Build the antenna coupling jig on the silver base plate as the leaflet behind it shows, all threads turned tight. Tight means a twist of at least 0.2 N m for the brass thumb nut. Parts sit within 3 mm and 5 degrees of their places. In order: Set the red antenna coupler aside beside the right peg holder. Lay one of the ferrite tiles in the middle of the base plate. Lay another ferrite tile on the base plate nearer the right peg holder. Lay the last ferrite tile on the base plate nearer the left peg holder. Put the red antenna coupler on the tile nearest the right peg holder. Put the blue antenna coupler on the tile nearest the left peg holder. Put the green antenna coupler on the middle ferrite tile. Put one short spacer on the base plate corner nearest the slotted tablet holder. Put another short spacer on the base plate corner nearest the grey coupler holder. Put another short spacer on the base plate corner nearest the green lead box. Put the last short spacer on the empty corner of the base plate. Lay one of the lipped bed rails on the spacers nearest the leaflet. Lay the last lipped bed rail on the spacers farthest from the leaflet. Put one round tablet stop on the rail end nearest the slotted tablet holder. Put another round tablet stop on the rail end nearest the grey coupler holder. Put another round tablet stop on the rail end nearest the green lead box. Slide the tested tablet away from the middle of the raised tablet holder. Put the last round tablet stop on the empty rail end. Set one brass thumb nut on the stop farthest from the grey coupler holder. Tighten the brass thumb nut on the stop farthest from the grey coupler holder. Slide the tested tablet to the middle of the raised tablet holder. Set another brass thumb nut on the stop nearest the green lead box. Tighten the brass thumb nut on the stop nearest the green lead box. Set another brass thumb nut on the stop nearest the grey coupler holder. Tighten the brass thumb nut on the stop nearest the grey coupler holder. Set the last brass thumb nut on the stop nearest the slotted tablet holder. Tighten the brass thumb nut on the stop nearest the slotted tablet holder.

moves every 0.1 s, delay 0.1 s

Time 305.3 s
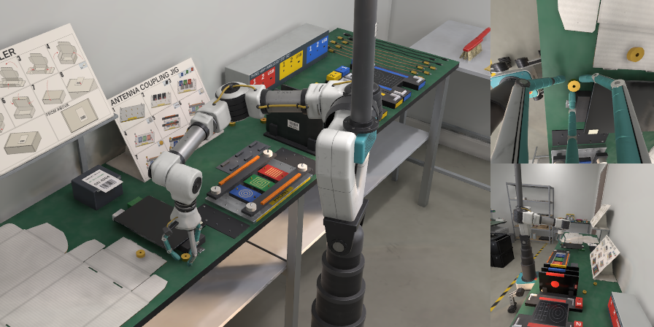C534 R456844643495599509456489589029t500478700i518510700m482510700e492757717

Rt500506500i495497500m505497500
Rt500506499i499500499m500500499
Rt500506499
Rt500505500
Rt500502499i493496498m506497498
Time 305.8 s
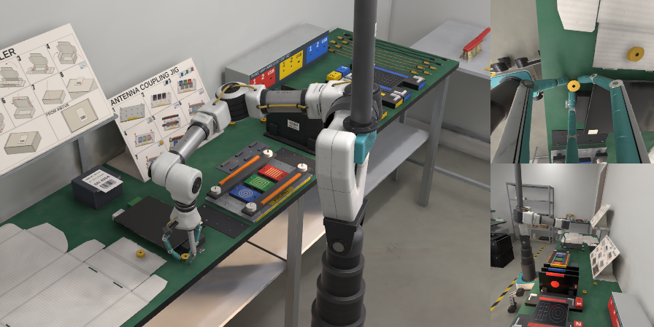C534 R456844643495599510456489589024t500485699i517510700m482510699e492757718

Rt500504498i488492496m512493497
Rt500504498
Ri489495497m510496498
Rt500506498
hold
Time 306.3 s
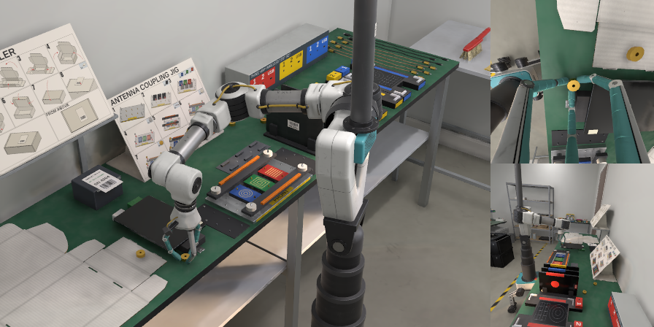C534 R456844643495599510456489589021t500485699i516508699m484508699e492757718

Ri490496497
hold
hold
R501492499
R501484499
R503471502
